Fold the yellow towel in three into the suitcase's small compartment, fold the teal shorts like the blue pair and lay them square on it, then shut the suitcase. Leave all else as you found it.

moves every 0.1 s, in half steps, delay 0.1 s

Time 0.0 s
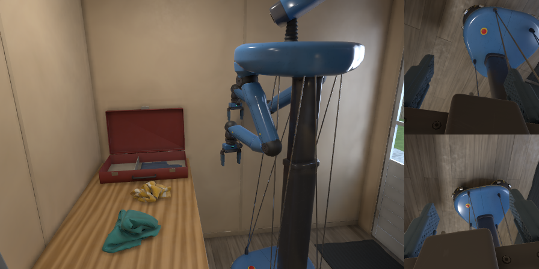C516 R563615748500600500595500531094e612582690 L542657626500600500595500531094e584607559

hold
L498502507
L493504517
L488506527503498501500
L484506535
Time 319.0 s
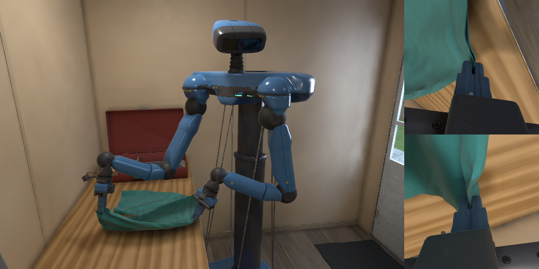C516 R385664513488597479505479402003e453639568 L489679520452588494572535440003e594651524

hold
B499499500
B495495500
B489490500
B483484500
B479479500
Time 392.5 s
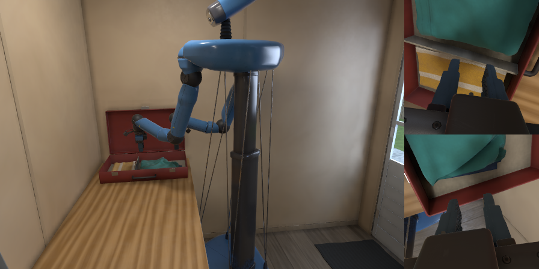C516 R454650690498596529491471595032e533610678 L394650685497596529508529405032e461610623

R504498501 L500494500501498497540
R509498503 L503488501503494497540
R515496506503500501500 L501482504503490497540
R519492506 L501476504503486495533
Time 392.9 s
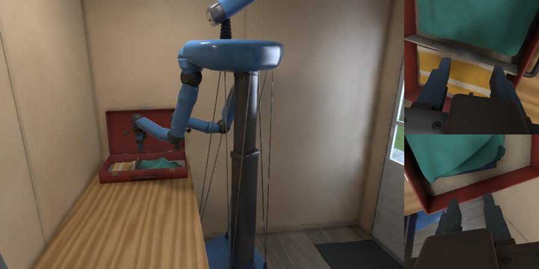C516 R456649691498595530491470595032e535611678 L394648685498595531513531406068e460610623

R524492509 L502470508504482492500
R529492512 L501464510505480490500
R532490513502500499500 L501460515507478489500
R535490516 L500456519509474489500
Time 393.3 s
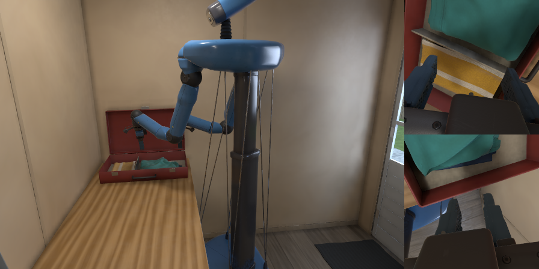C516 R462647693498595531491469595032e541612679 L394640687499594534529533410086e458609625

R537490517503500501500 L502452525509472489500
R539492517 L501452527509472489500
R539494515502500499500 L501452529508472487500
R537494517 L500454532506472487500
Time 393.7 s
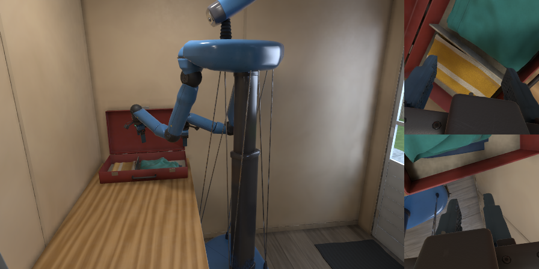C516 R470645697497595532491468594032e548614680 L395629693500592540552535422086e455607628

R535494518503500501500 L499452534509474489500
R535496518 L497452537508474487500
R537498517502500499500 L498454539508472487500
R538498519504500499500 L498454539509472489500
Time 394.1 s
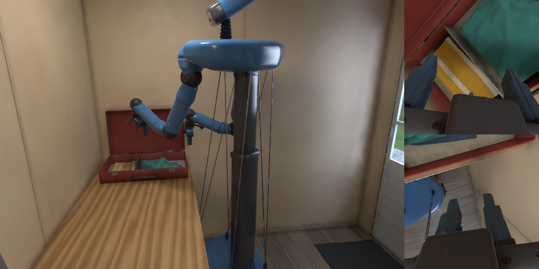C516 R479644701496594533491467594032e556615680 L394619701499589546570533437086e451604632

R538498519 L499452540509472489500
R537500517 L497452543508472487500
R535502518 L497454543506472487500
R536502520 L497456543507472489500
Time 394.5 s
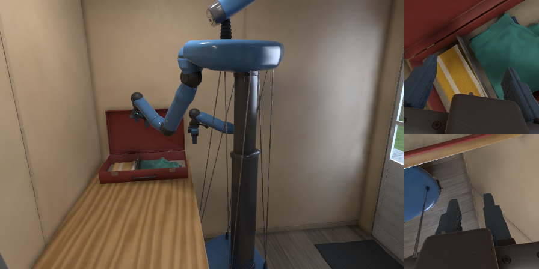C516 R487644705497594534491465593032e564615680 L393608711497586551585529456086e447600638

R536502520 L496456546503474489500
R536502520 L497456547498478488500
R536504520 L496456552498478488500
R534506520 L496458558498476486500
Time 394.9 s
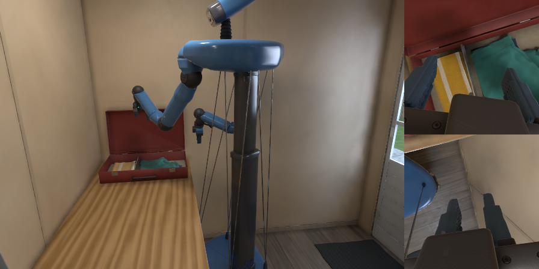C516 R495645710497594534491466593032e572615679 L392599722495586550594521473086e443593647

R535506522 L496458564498476486500
R535506522 L495456569496478489500
R535508522 L494458571496478489500
R532508521 L493458574498478488500
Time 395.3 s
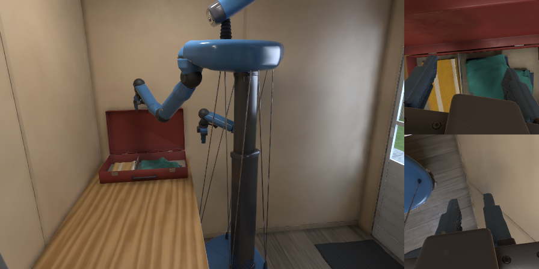C516 R503647715497594534491465593032e579614677 L391589737495588547599510490086e439580659

R530508520 L495462567499480490500
R525508519 L495468561497484490500
R521506514 L496474552498486492500
R518504511 L495476544500488494500
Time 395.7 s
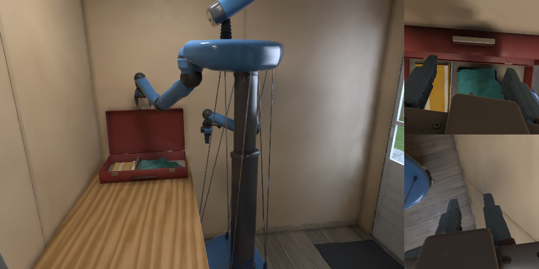C516 R508649719497594534491466593032e584613674 L390582751496590544600502504086e436566669

R513504508 L498482532501490496500
R509502508 L499488521499494498500
L499494511499498498500
R502500499
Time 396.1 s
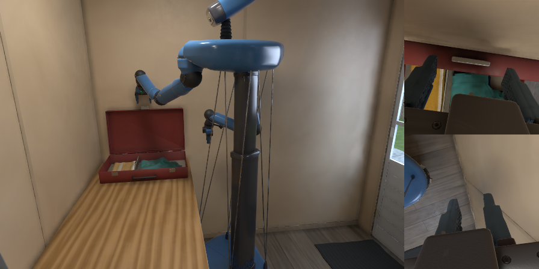C516 R511649721497594534491465593032e585613672 L390579757497590543600500509086e436559673

hold
hold
L500500500
L501504502
L499508503
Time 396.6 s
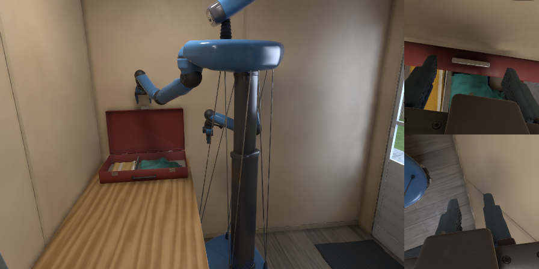C516 R511649720497594535491465593032e585613672 L389580757497590543600499509086e436559673

L499510503
L499510503
L501510502501498502500
L501510502
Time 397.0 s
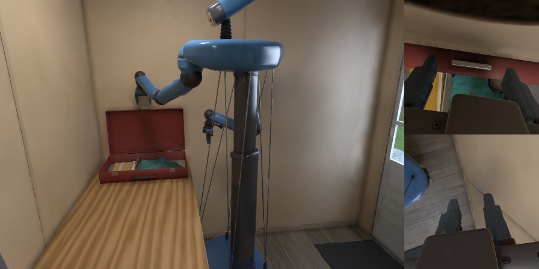C516 R511649720497594534491465593032e585613672 L389582757496590544600500509086e436560673

L501510502500500500500
L501510502
L501510502
L501510502
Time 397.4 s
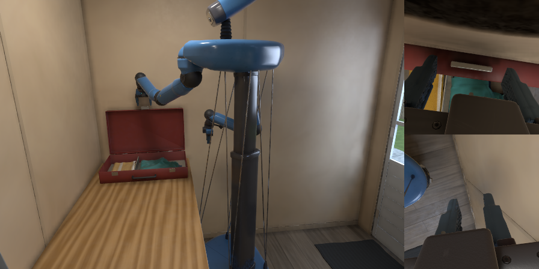C516 R511649720497594534491465593032e585613672 L389585758496590543600500509086e436560673

L501510502
L501510502
L501510502
L499508503
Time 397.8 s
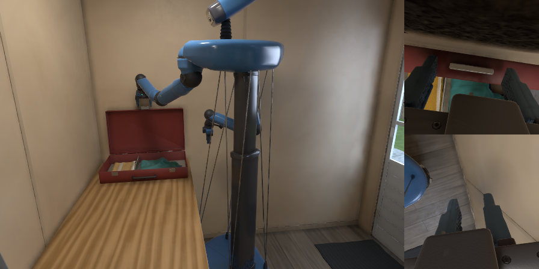C516 R511649720497594534491465593032e585613672 L389587758496590543600500509086e437561672

L499508503
L501510502
L501512502
L501510502
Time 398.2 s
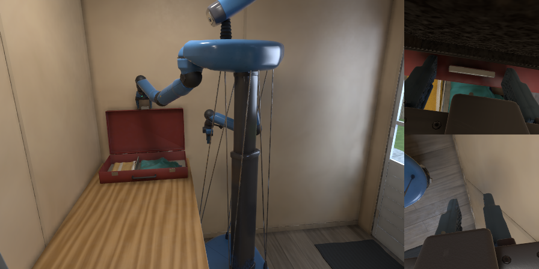C516 R511649720497594534491465593032e585613672 L389590759496590543600500509086e437561672

L501506502
hold
L500500500
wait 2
L500498500500500500460
L500498500500500500460
L500500500500500500460
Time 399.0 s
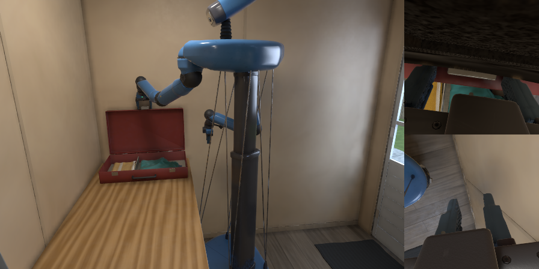C516 R511649720497594534491465593032e585613672 L389591759496590544600500509086e437561672

hold
L499500498500500500460
L499498498501498502460
L497498499501498502490
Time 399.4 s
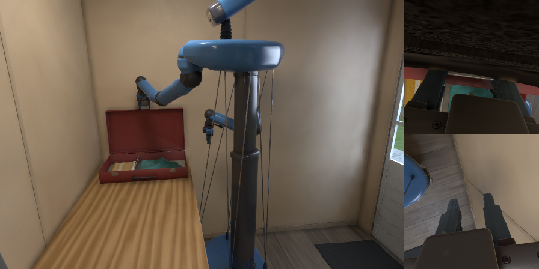C516 R511649720497594534491465593032e585613672 L389591759496590544600500509060e437562672

L498498501501498502490
L497498499501498502490
hold
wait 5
L499498490
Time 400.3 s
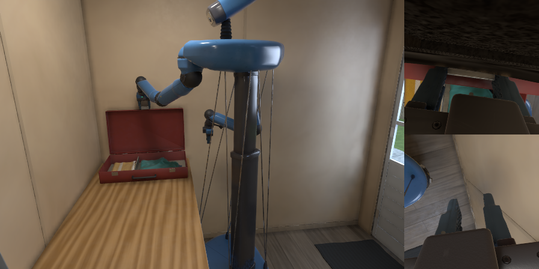C516 R511649721497594534491465593032e585613672 L389591759496590544600500509060e437562672

L499496477503498501500
L500496462505498503500
L501496451507498502500
L502496447507500502500
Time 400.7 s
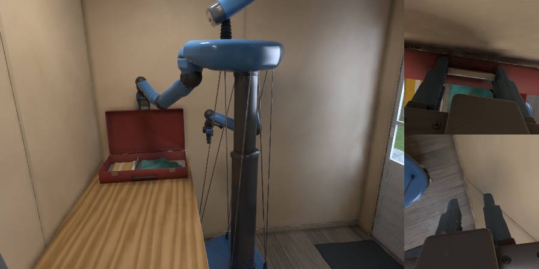C516 R511649721497594534491466593032e585613672 L390590754495588547600500510060e438571667

L503498444507500502500
L502500447507500502500
L502502447507502502500
L502504447507502502500
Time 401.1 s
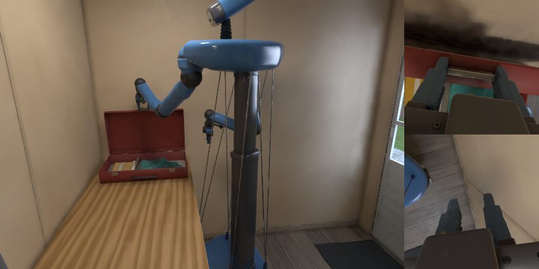C516 R511649721497594534491465593032e585613672 L391590743494585553599500510060e440582658

L502506447507502502500
L500508448507502502500
L500510448507500502500
L500512449507500502500
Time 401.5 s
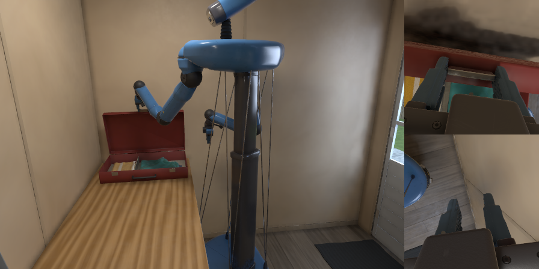C516 R511649721497594534491465593032e585613672 L392592732494581559600500510060e442591649

L499512452507500502500
L498510461504502501500
L497508472503502501500
hold
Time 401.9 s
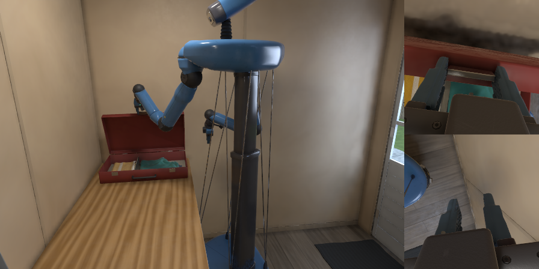C516 R511649720497594534491465593032e585613672 L393594723493577563599500510060e445597642

L494502494500500500500
hold
hold
L493504492500502500500
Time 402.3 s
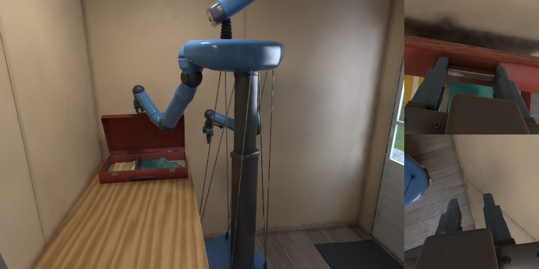C516 R511649720497594534491465593032e585613672 L394594722493577564600501510060e445597642

L492508482
L494514470502502499500
L494516462504502499500
L495520458506502498500
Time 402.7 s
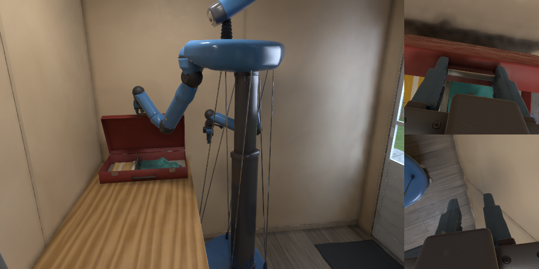C516 R511649721497594534491465593032e585613672 L394596717493575566600501510060e447600637

L495522458506502500500
L494524456506502500500
L494524456506502498500
L494526456506500498500
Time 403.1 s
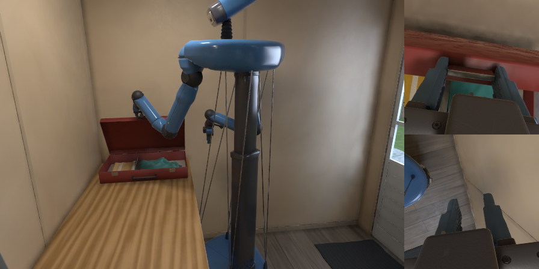C516 R511649720497594534491465593032e585613672 L395600708493571570600501509060e452606629

L493528458508500499500
L493528458508500498500
L493530458506500498500
L491530461508500498500
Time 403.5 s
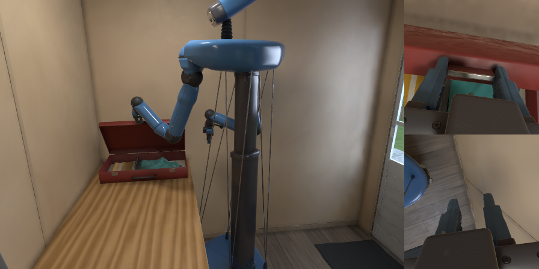C516 R511649720497594534491465593032e585613672 L396605699493566575600501509060e459610621

L491532461508500498500
L492534463508500498500
L490534463508498498500
L490536463506498498500
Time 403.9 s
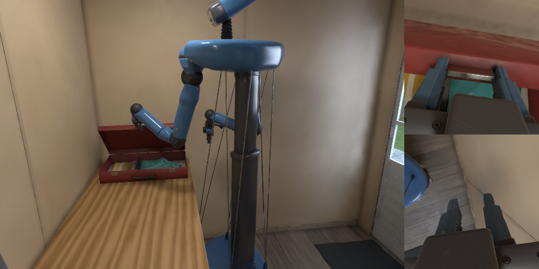C516 R511649720497594534491465593032e585613672 L397611691493561579600501508060e466613615

L491536465506498498500
L490534470508498498500
L489532474506498498500
L489526478504498499500
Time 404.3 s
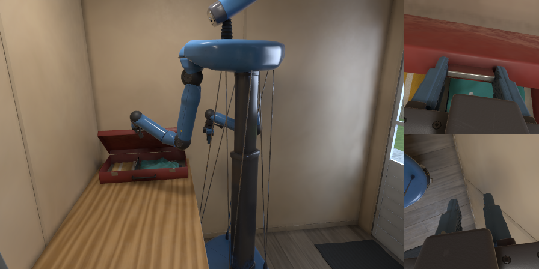C516 R511649720497594534491465593032e585613672 L398618684493556583600501508060e472614610

L489520485
L487512494501498497500
hold
hold
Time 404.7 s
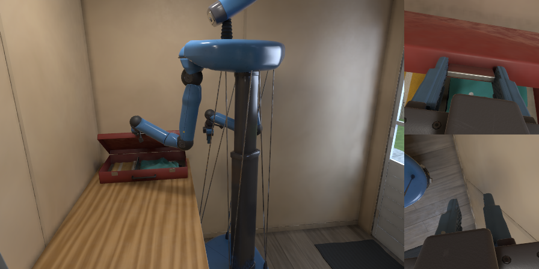C516 R511649720497594535491465593032e585613672 L398621681492554584600501508060e474615609

hold
L489510499
L492518496501498497500
L493526492503498497500
L494530487505498496500
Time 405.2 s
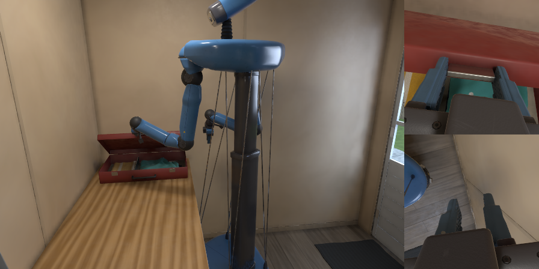C516 R511649720497594535491465593032e585613672 L398623680492553585600502508060e476615609

L495536485505498496500
L494538483506500498500
L494540483506500498500
L495542485505500496500
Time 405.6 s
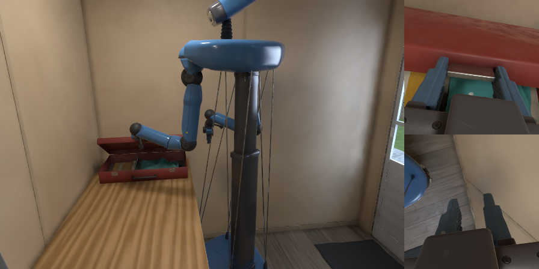C516 R511649720497594535491465593032e585613672 L399629675492548587600502509060e480615607

L495542485505500496500
L494542487508500498500
L494542487508500498500
L494542489506500498500
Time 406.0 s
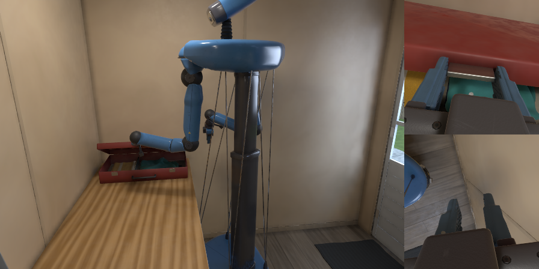C516 R511649720497594535491465593032e585613672 L399638670492543590600501508060e483615606

L495542491506500498500
L493542492506500500500
L493542492506498500500
L494542494507498502500
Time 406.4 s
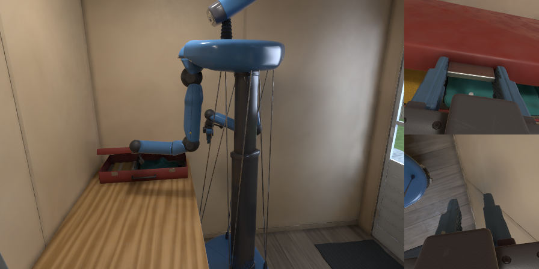C516 R511649720497594535491465593032e585613672 L399646667492538592600500508060e483615606

L494542494507500502500
L492542496506500500500
L493540498506500500500
L493540498507500502500
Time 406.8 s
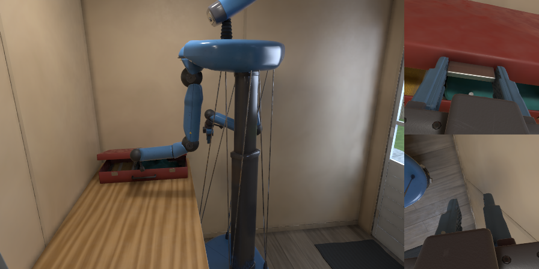C516 R511649720497594535491465593032e585613672 L400655664492533594600500509060e481615606

L494538500507500502500
L492532501506500500500
L492524502504500501500
L491516505503500501500
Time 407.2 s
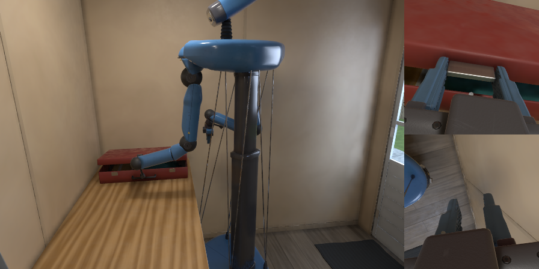C516 R511649720497594535491465593032e585613672 L400663662492528596600500509060e478615606

L492508507
hold
hold
L492504507
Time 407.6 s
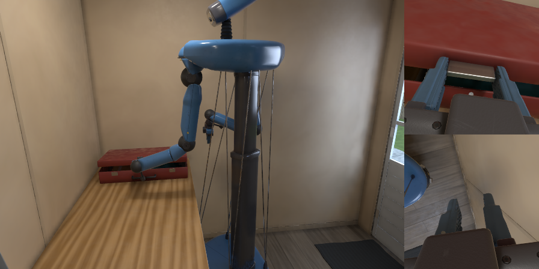C516 R511649720497594535491465593032e585613672 L400665662492527596600500509060e477615606

L493508504
L493510504
L495510504
L495510504
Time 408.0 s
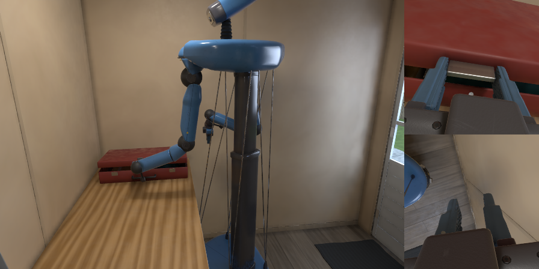C516 R511649720497594535491465593032e585613672 L400667661491527596600500509060e476615606

L495508504
L495504504
hold
hold
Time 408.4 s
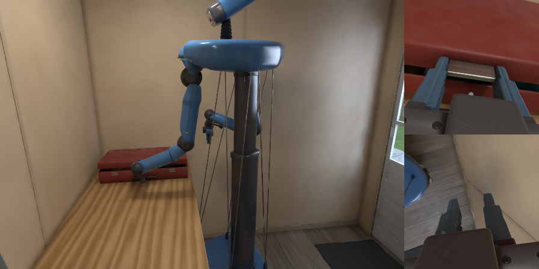C516 R511649720497594535491465593032e585613672 L400668661491527596600500510060e476615606

hold
L495502504
L495506504
L496506506
L496506506
L496506506
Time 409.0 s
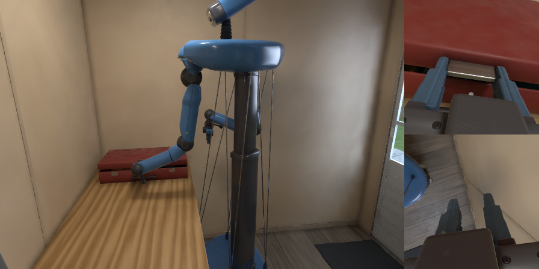C516 R511649720497594535491465593032e585613672 L400670661491527596600500510060e475615606

L496506506
L496506506
L496506506
L496506506
